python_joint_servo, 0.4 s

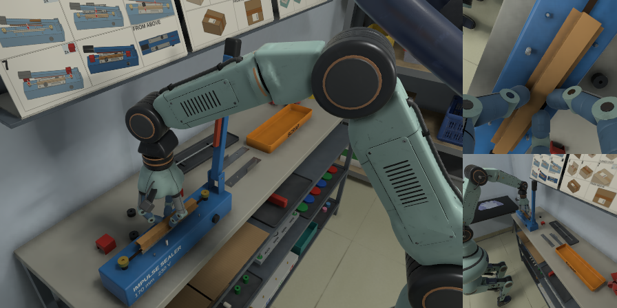R joints -15 18 90 -3 62 17, 481 124 939, 0 0 -100, 100 -2 0, 17, tips 0 -19 146, 12 9 145, -12 8 145. Torso joints 165. Base. Camera 51 494 1489, 47 -68 -57, -82 -58 1
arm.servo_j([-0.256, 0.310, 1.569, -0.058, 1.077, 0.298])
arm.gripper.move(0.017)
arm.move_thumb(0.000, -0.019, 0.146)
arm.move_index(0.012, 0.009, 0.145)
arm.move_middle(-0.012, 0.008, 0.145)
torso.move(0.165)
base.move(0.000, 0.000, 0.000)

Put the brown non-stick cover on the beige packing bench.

arm.servo_j([-0.252, 0.295, 1.589, -0.066, 1.069, 0.303])
arm.gripper.move(0.001)
arm.move_thumb(0.000, -0.013, 0.144)
arm.move_index(0.009, 0.005, 0.143)
arm.move_middle(-0.009, 0.005, 0.142)
